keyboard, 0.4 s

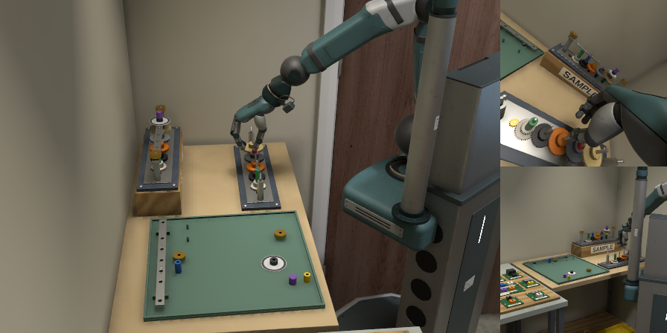R -1 736 1416, 0 100 0, -99 0 12, 18, tips 15 30 124, 24 63 125, 6 63 125. Base. Camera 1641, 0 49 87, 100 0 0

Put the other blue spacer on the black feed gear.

> a32 f7 s86 q10
